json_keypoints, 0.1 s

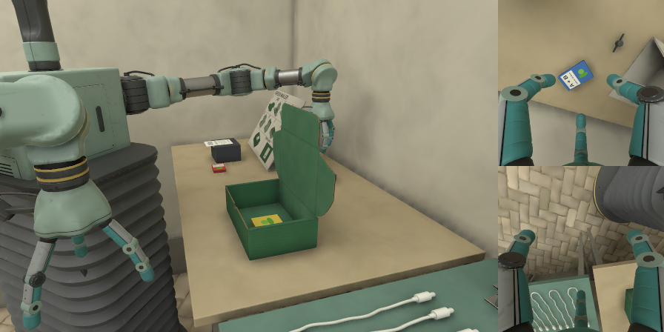R 376 -233 140, 0 0 -100, 0 100 0, 142, tips 0 -82 147, 71 41 147, -71 41 147. L 512 581 132, -1 -1 -100, -100 -3 1, 87, tips 0 52 146, 45 -26 146, -45 -26 147. Base. Camera 756 -467 441, -41 84 -34, 90 43 -3
{"right": {"points": [376.2, -233.1, 260.4, 375.6, -314.1, 140.4, 375.9, -152.0, 140.5], "thumb": [0.0, -81.9, 146.5], "index": [71.0, 41.0, 146.5], "middle": [-71.4, 41.4, 146.5]}, "left": {"points": [512.6, 582.6, 252.0, 458.1, 579.7, 132.4, 565.4, 582.9, 131.6], "thumb": [0.0, 51.9, 146.4], "index": [44.6, -25.8, 146.5], "middle": [-44.7, -25.7, 146.5]}, "base": [0.0, 0.0, 0.000]}

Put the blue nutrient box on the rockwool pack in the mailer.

{"right": {"points": [376.1, -233.4, 260.3, 375.6, -314.1, 140.2, 375.9, -152.4, 140.4], "thumb": [0.0, -81.6, 147.1], "index": [71.1, 41.1, 146.5], "middle": [-71.2, 41.4, 146.6]}, "left": {"points": [518.1, 586.0, 196.0, 464.1, 582.6, 76.1, 571.9, 588.4, 76.0], "thumb": [0.0, 52.2, 146.4], "index": [44.8, -25.7, 146.5], "middle": [-45.5, -25.6, 146.5]}}
